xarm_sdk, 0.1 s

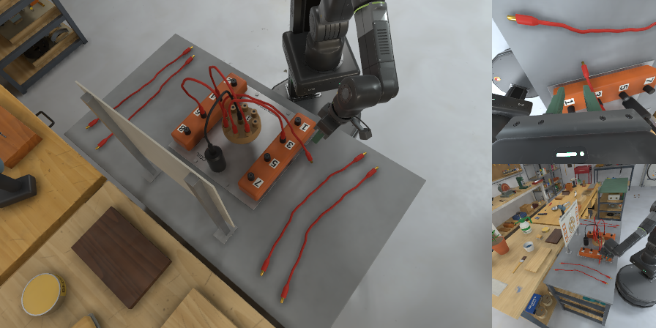R 505 -148 103, -9 -28 -96, 59 -79 18, 36. Base. Camera 970 -370 981, -43 -2 -90, 17 98 -10
arm.set_servo_cartesian([504.7, -147.8, 103.0, 169.6, 13.5, 34.3])
arm.set_gripper_position(277)
base.move(0.0, 0.0, 0.0)

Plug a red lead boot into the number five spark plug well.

arm.set_servo_cartesian([547.7, -138.5, 71.6, 175.8, 24.3, 44.8])
